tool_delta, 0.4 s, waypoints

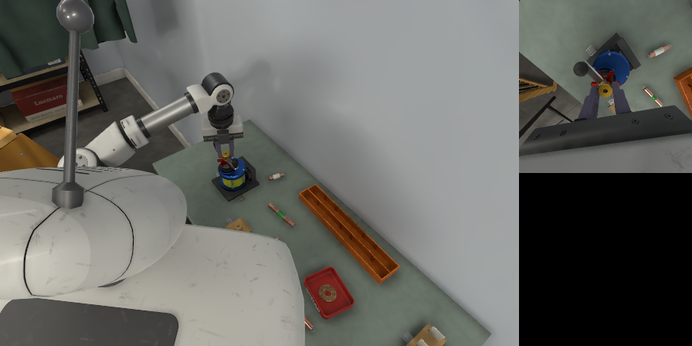R -110 668 688, 0 100 1, 99 0 15, 25. Camera 826, -1 74 67, 100 1 0

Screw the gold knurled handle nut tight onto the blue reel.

R500500500500500605476
